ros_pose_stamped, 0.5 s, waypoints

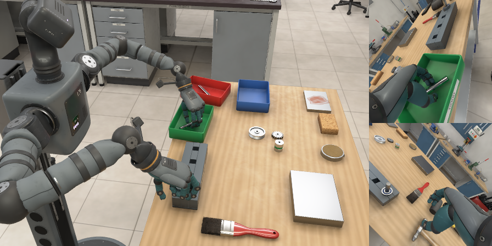R 455 -217 197, -1 1 -100, 97 24 -1, 48, tips 15 15 124, 24 78 125, 6 79 125, -10 40 66, -21 39 59. L 410 348 20, 0 0 -100, -71 70 0, 27, tips 15 -26 124, 23 -68 125, 6 -68 125, -10 -40 65, -21 -39 60. Camera 589 -852 881, -14 80 -58, 99 16 -1
right_pose: {position: {x: 0.4555, y: -0.2165, z: 0.1974}, orientation: {x: -0.615, y: -0.788, z: 0.000, w: 0.005}}
right_gripper: {position: 0.0483}
right_thumb: {thumb_x: 0.0151, thumb_y: 0.0152, thumb_z: 0.1243}
right_index: {index_x: 0.0238, index_y: 0.0783, index_z: 0.1250}
right_middle: {middle_x: 0.0060, middle_y: 0.0786, middle_z: 0.1249}
right_ring: {ring_x: -0.0098, ring_y: 0.0402, ring_z: 0.0658}
right_little: {little_x: -0.0215, little_y: 0.0392, little_z: 0.0593}
left_pose: {position: {x: 0.4095, y: 0.3477, z: 0.0196}, orientation: {x: 0.384, y: -0.923, z: -0.001, w: 0.002}}
left_gripper: {position: 0.0273}
left_thumb: {thumb_x: 0.0153, thumb_y: -0.0257, thumb_z: 0.1244}
left_index: {index_x: 0.0234, index_y: -0.0681, index_z: 0.1249}
left_middle: {middle_x: 0.0061, middle_y: -0.0680, middle_z: 0.1248}
left_ring: {ring_x: -0.0101, ring_y: -0.0404, ring_z: 0.0655}
left_little: {little_x: -0.0215, little_y: -0.0387, little_z: 0.0595}

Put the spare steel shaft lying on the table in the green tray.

right_pose: {position: {x: 0.4555, y: -0.2161, z: 0.1975}, orientation: {x: -0.615, y: -0.788, z: 0.000, w: 0.005}}
right_gripper: {position: 0.0652}
right_thumb: {thumb_x: 0.0151, thumb_y: 0.0072, thumb_z: 0.1243}
right_index: {index_x: 0.0238, index_y: 0.0863, index_z: 0.1250}
right_middle: {middle_x: 0.0060, middle_y: 0.0866, middle_z: 0.1249}
right_ring: {ring_x: -0.0099, ring_y: 0.0403, ring_z: 0.0650}
right_little: {little_x: -0.0210, little_y: 0.0390, little_z: 0.0593}
left_pose: {position: {x: 0.4095, y: 0.3473, z: 0.0688}, orientation: {x: 0.384, y: -0.923, z: 0.003, w: 0.000}}
left_gripper: {position: 0.0316}
left_thumb: {thumb_x: 0.0153, thumb_y: -0.0227, thumb_z: 0.1244}
left_index: {index_x: 0.0234, index_y: -0.0711, index_z: 0.1259}
left_middle: {middle_x: 0.0061, middle_y: -0.0710, middle_z: 0.1258}
left_ring: {ring_x: -0.0101, ring_y: -0.0404, ring_z: 0.0656}
left_little: {little_x: -0.0212, little_y: -0.0387, little_z: 0.0595}
